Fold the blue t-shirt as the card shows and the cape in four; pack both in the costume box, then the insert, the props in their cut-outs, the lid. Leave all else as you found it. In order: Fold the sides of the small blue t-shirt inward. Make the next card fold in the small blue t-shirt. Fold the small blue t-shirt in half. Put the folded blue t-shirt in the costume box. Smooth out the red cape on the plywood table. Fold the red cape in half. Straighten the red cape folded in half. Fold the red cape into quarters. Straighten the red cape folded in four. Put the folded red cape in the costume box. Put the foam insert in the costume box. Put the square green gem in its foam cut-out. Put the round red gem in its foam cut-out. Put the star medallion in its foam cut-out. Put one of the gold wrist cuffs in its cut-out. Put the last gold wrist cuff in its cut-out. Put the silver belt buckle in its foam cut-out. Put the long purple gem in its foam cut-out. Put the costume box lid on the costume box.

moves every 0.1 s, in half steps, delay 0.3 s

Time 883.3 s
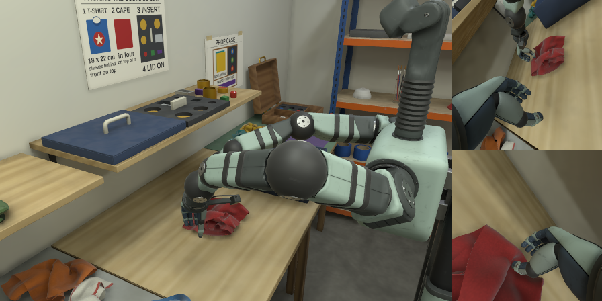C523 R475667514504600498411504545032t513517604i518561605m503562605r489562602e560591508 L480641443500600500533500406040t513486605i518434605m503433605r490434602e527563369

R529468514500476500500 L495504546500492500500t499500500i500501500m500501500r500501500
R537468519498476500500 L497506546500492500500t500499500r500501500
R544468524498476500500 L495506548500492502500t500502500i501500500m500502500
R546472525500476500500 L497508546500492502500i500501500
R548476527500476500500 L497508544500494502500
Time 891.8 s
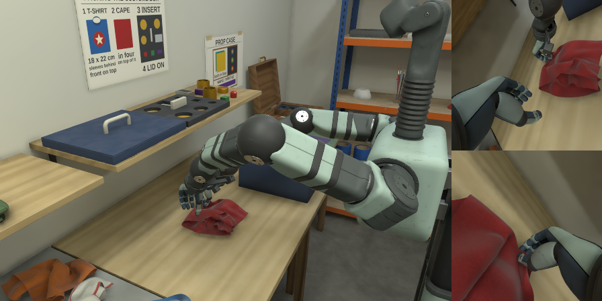C523 R479675526500600499412500548001t513535602i517548605m503549604r489546602e562593519 L476647474500600500549500413032t513483604i518439605m503438605r490438602e517563398

Rt501509497
hold
R506506499i499492497
Rm500497499r500499500
Rt500509496
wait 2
L501500504
R506504499500498498500 L500502508
R504504499500496498500 L499506515
R504502499500494498500 L496508521500498500500
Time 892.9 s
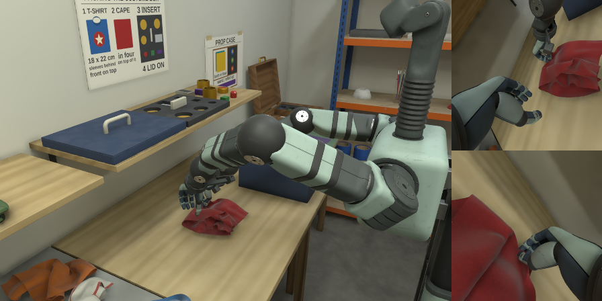C523 R479675526500600499412500548000t514537602i518548604m503548604r489544602e562593519 L476647474500600500549500413032t513483604i518439605m503438605r490438602e517563398

R506498499500492500500 L493510528
R506496501500490500500 L492514532500498500500
R504494501500488500500 L493516536500496500500
R502492500500488500500 L493514538r500501500
R504494501500486500500 L493516538500498500500t500495499i500502500m500501500
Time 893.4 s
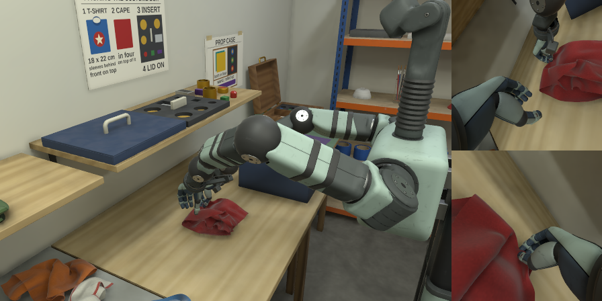C523 R479675526501600500410501544000t514537602i518548605m503548604r489544602e563592520 L474649479500600500550500413032t513483604i518439605m503439605r490438602e515565405

R504494501500484500500 L493518536500498500500t500499500i500501500
R502496502500480502500 L491518536
R502496502500476502500 L491516538498498500500
R505496503500474500500 L493518538498496500500
R505496503498472500500 L496518540
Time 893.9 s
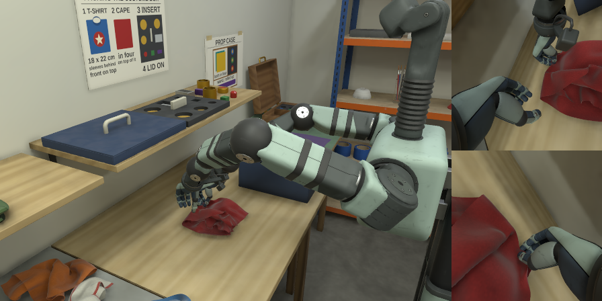C523 R479674526501600500406501533000t514537602i518548605m503548604r489544602e564590522 L471654489501600500552500414028t513480604i518440605m503439605r490439602e514569414

R502498502498474500500 L495518538
R502498502500476500500 L495518536500498500500
R502498502500478500500 L494516530
R504498501500482500500 L497512523500498502500
R504498501500488500500 L499506516
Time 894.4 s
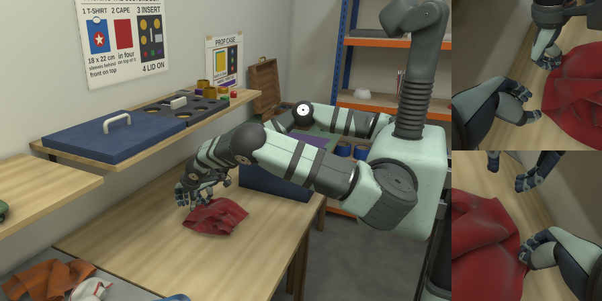C523 R479674527501600500400501507000t514537602i518548605m503548604r489544602e566590527 L469660500501600499553499416029t513482604i518440605m503439605r490439602e514577427

R502498500500494500500 L502502510
L500500502
L502500500
R504498499
hold
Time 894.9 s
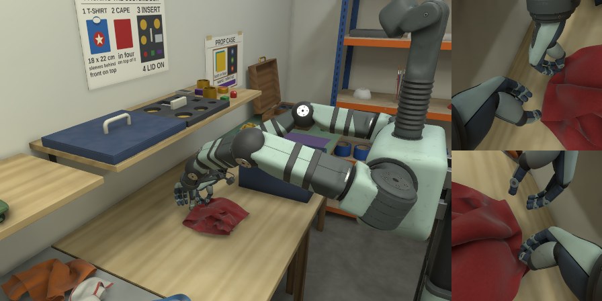C523 R479674527501600500400501495000t514537602i518548605m503548604r489544602e566591528 L468662506501600499555499416029t513482604i518440605m503439605r490439602e515581432

hold
hold
L502500498
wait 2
L504498497
hold
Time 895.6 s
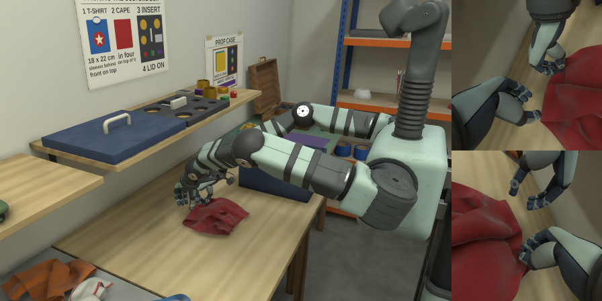C523 R479674527501600500400501495000t514537602i518548605m503548604r489544602e566591528 L467663506500600499554499416029t513482604i518440605m503439605r490439602e515581432

hold
L501502504500498500500
L500508508
L498518511500498500500
L498522509500496500500
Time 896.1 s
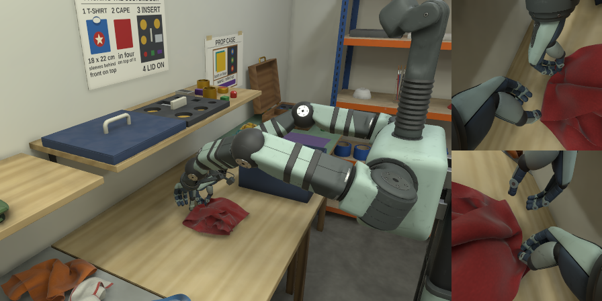C523 R479674527501600500400501495000t514537602i518548605m503548604r489544602e566591528 L467663506500600499555499417029t513482604i518440605m503439605r490439602e515581432

L499524506
L501524504
L502522500
L502514498
L504506499
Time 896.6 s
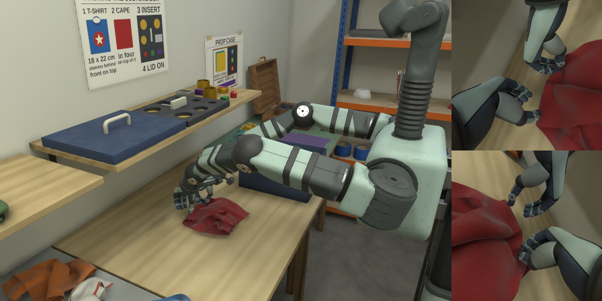C523 R479674527501600500400501495000t514537602i518548605m503548604r489544602e566591528 L467669508501600499557498418029t513482604i518440605m503439605r490439602e516587436

L504500499
hold
L502498498
hold
L502502500
L502504500
L504504499
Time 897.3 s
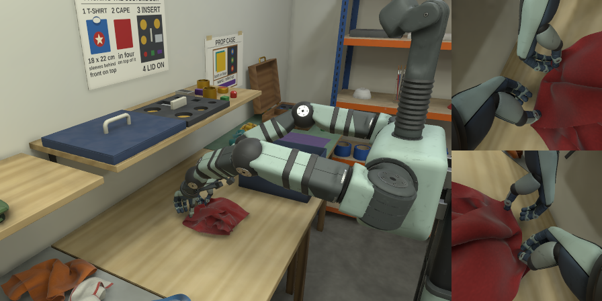C523 R479674527501600500400501495000t514537602i518548605m503548604r489544602e566591528 L466671508501600499557499418029t513482604i518440605m503439605r490439602e515588436

L504504497
L504506497
L502506498
L502504500
L504504499
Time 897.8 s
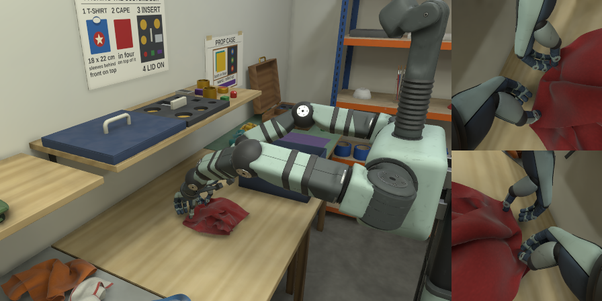C523 R479674527501600500400501495000t514537602i518548605m503548604r489544602e566591528 L467673508501600499557499418029t513482604i518440605m503439605r490439602e515589436

L504504499
L502504500
L502504500
L502504498
L504504497
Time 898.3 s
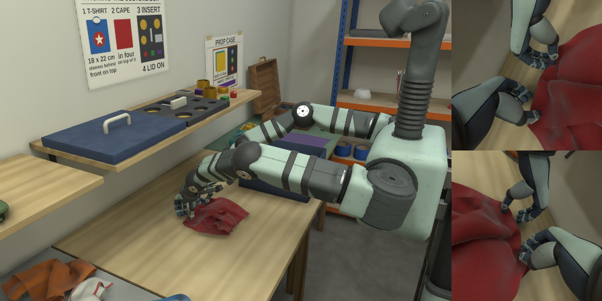C523 R479674527501600500400501495000t514537602i518548605m503548604r489544602e566591528 L467675508501600499557499418029t513482604i518440605m503439605r490439602e515591437

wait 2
Lt500501500
L502504498
L502506498
hold
Lt500499500i500501500m500501500r500502500
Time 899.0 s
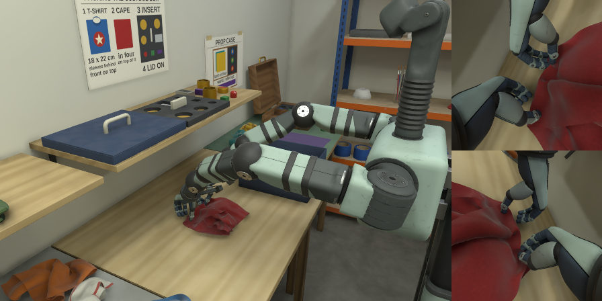C523 R480674527501600500400501495000t514537602i518548605m503548604r489544602e566591528 L466675508501600499557499418030t513482604i518440605m503439605r490439602e515591437

L504506497m500501500r500504500
Lt500493499i500504499m500502499r500506500
Lt500498500i500501500m500501500r500501500
Lt500496500i500502500m500501500r500502500
Lt500501501i500499501m500500501r500497500
Lt500498500i500501500r500501500
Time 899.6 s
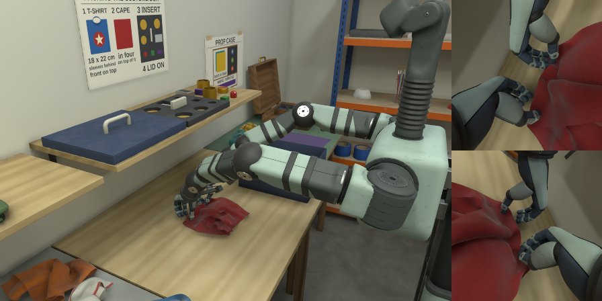C523 R480674527501600500400501495000t514537602i518548605m503548604r489544602e566591528 L466675508501600499557499418026t513480604i517443605m503441605r490443602e515591437

Lt500492498i500504499m500502499r500504500
Lt500498500i500501500m500502500r500501500
Lt500495500i500502500m500502500r500503500
L504506499t501491498i500505499m500503499r500502500
Lt500502500i500499500m499500500r500499500
Lt500502501i500500501m500501501r500499500
Lt500501501i500499501m500499501r500501500
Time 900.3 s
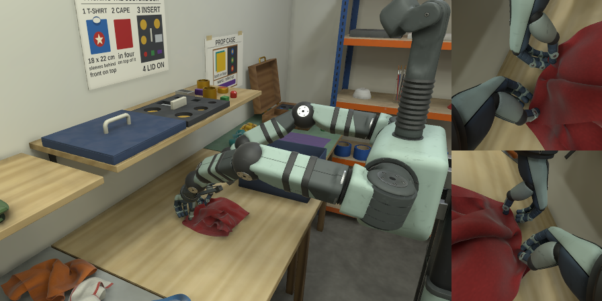C523 R480674527501600500400501495000t514537602i518548605m503548604r489544602e566591528 L466675508501600499557499418019t513476604i517446605m503444605r490446602e515591437

L504506497t501494499i500505499m500502499r500504500
Lt501486496i500509497m500505498r500505500
Lt501486496i500509497
Lt501489497
Lt501493498m500502500r500502500
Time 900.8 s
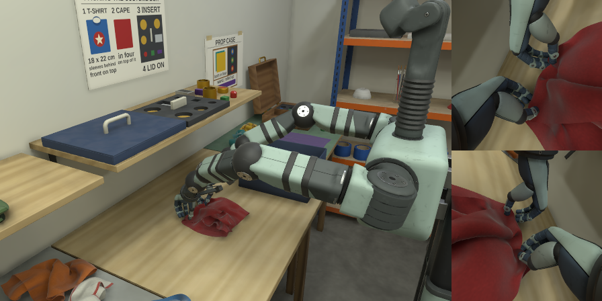C523 R480674527501600500400501495000t514537602i518548605m503548604r489544602e566591528 L466675508501600499557499418014t513473603i517448605m503445605r490448602e516591437

L504504497t501493498i499505499m500502500
L504506497r500502500
Lt501492497i500507498m500503499
Lr500502500
hold
Li499507498
L504508497t501492497
Lm501503499
hold
Lt501491497i500508497r500501500
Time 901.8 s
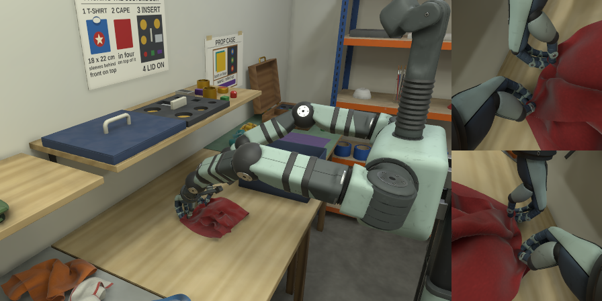C523 R480674527501600500400501495000t514537602i518548605m503548604r489544602e566591528 L466675508501600499557499418002t513465602i518451604m503449604r490453602e515592437

Lm500503499
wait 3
R502496500 L505504495
R504490499500502502500 L507498494500502500500
R508480500500504502500 L507488494500504500500
R512472500500506502500 L511474494500504500500m500503499
R516462497 L516460491500504500500
R519454494498504502500 L520452488500504502500t501491497r500501499
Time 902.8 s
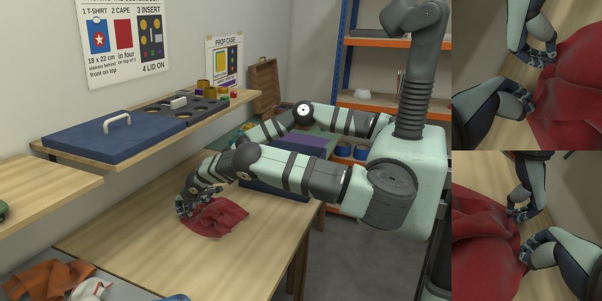C523 R480672527501600500400501496000t514537602i518548605m503548604r489544602e567588529 L467675508501600499555499417001t513465602i518452604m504451604r490454603e515590436

R523448491500502500500 L523448485500504500500m500502500
R526446489 L525444485i499508497
R530444486500498500500 L529442482500502500500t501490496m500503499r500502500
R532442485 L533442481i499509497
R532442485e527460511 L535442481
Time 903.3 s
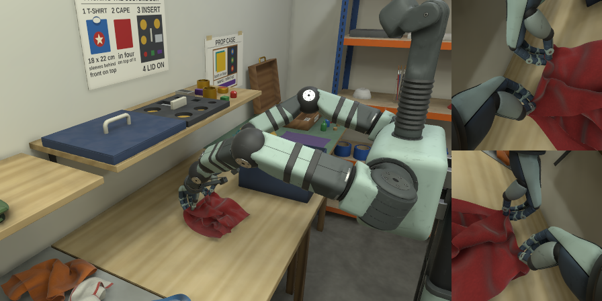C523 R485660525500600500400500499000t513537602i518548605m503548604r489544602e571576531 L472662505500600499553499415001t513465602i518452604m504451604r490454602e515577430

R532444485500498500500e527462511 L533442481502502500500
R534446485500498502500 L533444481
R533448483 L535444481502500502500
R535448483499500504500 L534446479502500502500m500503499
R537448482 L535446481502500502500e513470465
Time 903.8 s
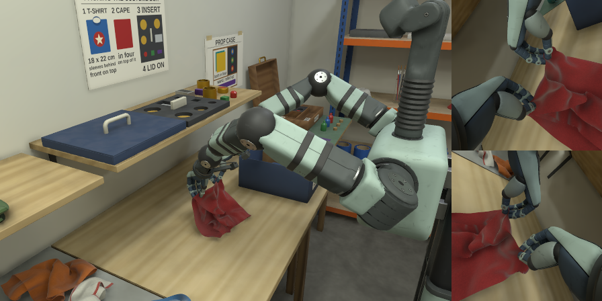C523 R493645521498600500400498497000t513537602i518548605m503548604r489544602e580562534 L480647500500600500552500414000t513465602i517452605m503452604r490455602e518563421

R536448485501500504500 L535444481504500501500t502489496
R533446483501500504500 L533444481504500501500
R531444483499500504500 L531442481502500502500i500510497r500501500
R530446486499500504500 L529442484505500503500
R524450489501500504500 L526446489505500503500
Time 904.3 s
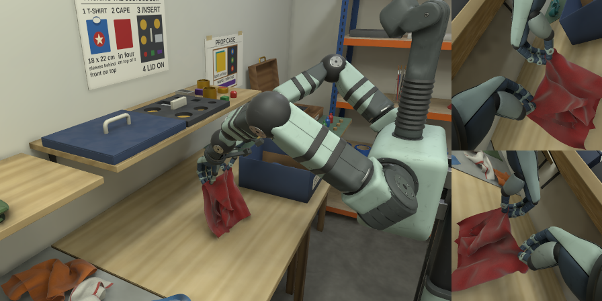C523 R502630517494600500400494497000t513537602i518548605m503548604r489544602e590551535 L489632494498600504552504415000t513465603i517452605m503452604r490455602e523553410

R520454490501500504500 L522452489505500503500t502488495m500503499r500502500
R517462493499500504500 L516462491i499510496
R513470495 L511470494502500502500
R507480496500500502500 L509478496m500503499
R505488497 L505486497
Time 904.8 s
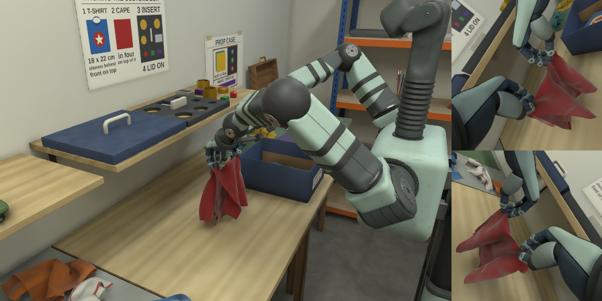C523 R508618514490599499401490498000t513537602i518548605m503548604r489544602e599544535 L495618491495600508552509415000t513465603i518452605m503453604r490456603e529546403

L504494497
Lm501503499
R502498500
L502498500
hold
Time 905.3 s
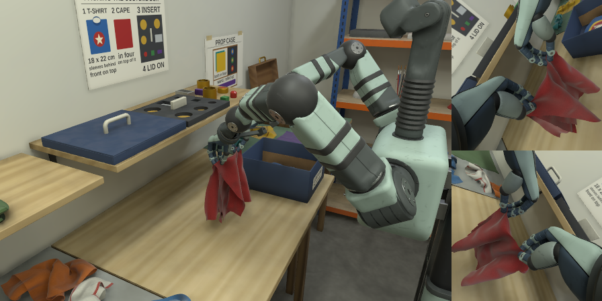C523 R509615513489599500401489498000t513537602i518548605m503548604r489544602e601543534 L496615491495600508552510415000t513465603i517452605m503453604r490457603e530545401

hold
hold
hold
hold
hold
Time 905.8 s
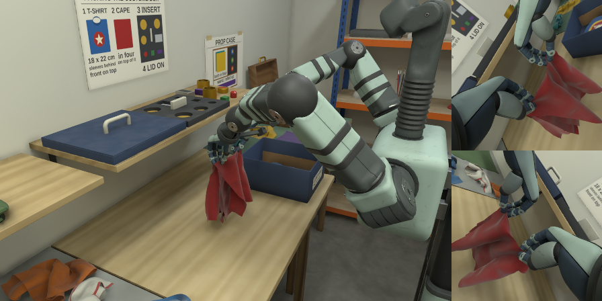C523 R509615513489599500401489498000t513537602i518548605m503548604r489544602e601543534 L496615491495600508552510415000t513465603i517452605m504453605r490457603e530545401

hold
hold
hold
hold
hold
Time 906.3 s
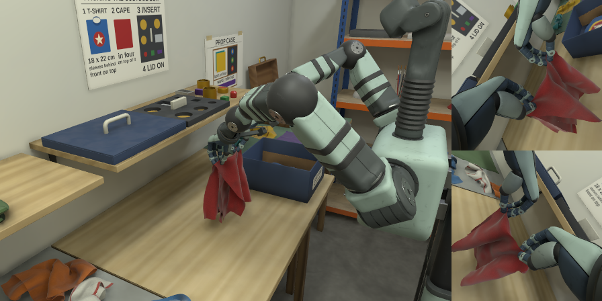C523 R509615513489599500401489498000t513537602i518548605m503548604r489544602e601543534 L496615491495600508552510415000t513465603i517452605m504453605r490457603e530545401

hold
hold
hold
hold
hold
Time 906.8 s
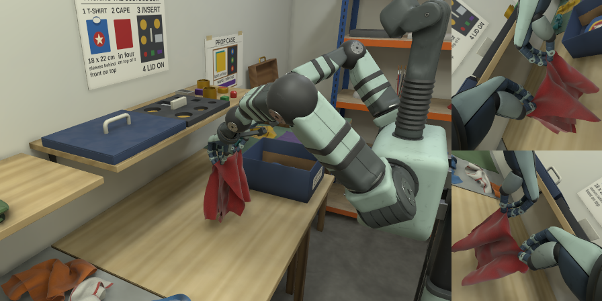C523 R509615513489599500401489498000t513537602i518548605m503548604r489544602e601543534 L496615491495600508552510415000t513465603i517452605m504453605r490457603e530545401

hold
hold
hold
hold
hold
hold
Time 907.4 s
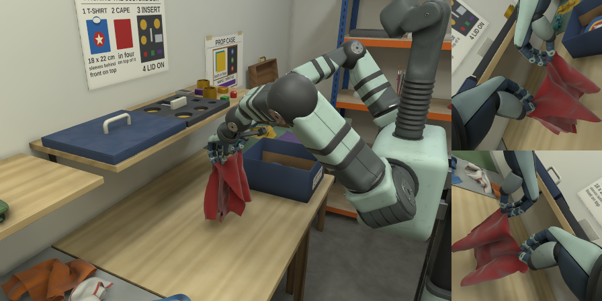C523 R509615513489599500401489498000t513537602i518548605m503548604r489544602e601543534 L496615491495600508552510415000t513465603i517452605m504453605r490457603e530545401

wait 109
R504498499500502500500
R504498501500504500500 L502498498500496500500
R505498503500506500500 L501496496502494500500
R505498503500506500500 L501496496502494502500
R505498503500508500500 L499496494500492502500
R503498504500508500500 L499496494500492500500
R503498504500506500500 L499496496500494500500
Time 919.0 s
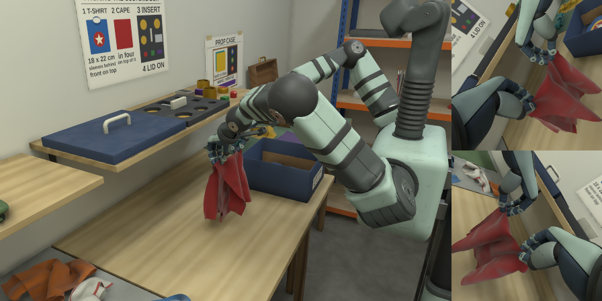C523 R509615514489599500401489501000t513537602i518548605m503548604r489544602e601542534 L496615490495599509554510416000t513465603i517452605m504453605r490457603e531544401

R503500504502504500500 L499498496500496500500
hold
Ri499491497
hold
hold
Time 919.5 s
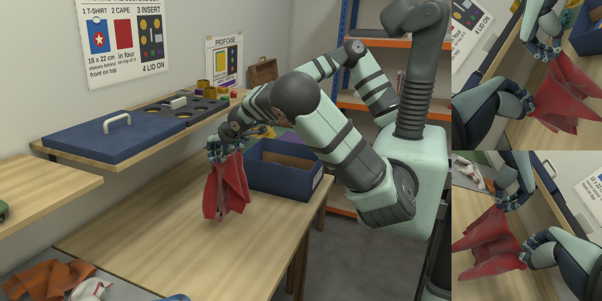C523 R509614514490599500401490506000t513537602i518548605m503548604r489544602e601542533 L495614489494599509558511419000t513465603i517452605m504453605r490457603e531544401

Rt501510496
hold
hold
Rm501497499r500499500
hold
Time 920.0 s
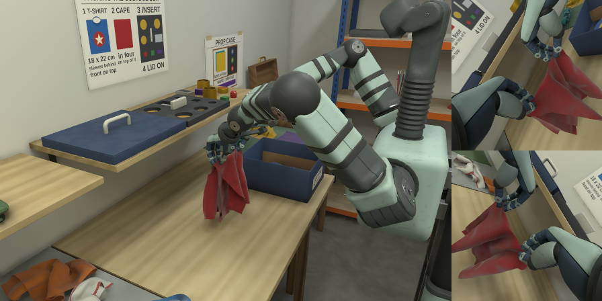C523 R509615515490599501401490506000t513537602i518548605m503547604r489544602e601542533 L495615489494599509558511419000t513465603i517452605m504453605r490457603e531544401

hold
Ri499490497
hold
hold
Rt501511496i500490496
Rm500497499
hold
Rr500499500
Ri499489496
hold
Rm500496498
Rt501511495
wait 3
